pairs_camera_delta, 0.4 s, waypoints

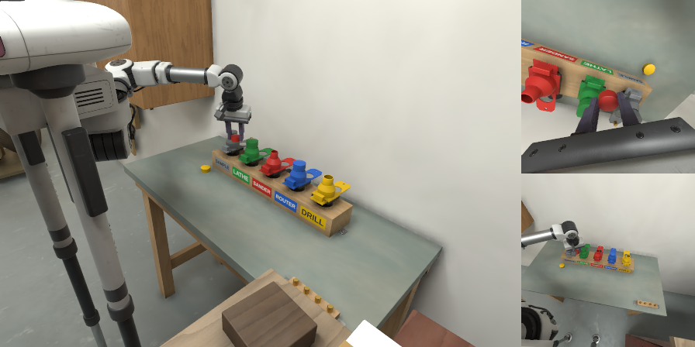R -89 -133 1144, 2 75 66, -97 -14 19, 32. Base. Camera 640, 3 -87 -49

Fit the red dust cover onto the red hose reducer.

position x=+111 y=+7 z=-52 rotation rx=+0.0 ry=+0.1 rz=-0.1 grip=-10 | base forward=+0 left=+0 turn_left=+0.0
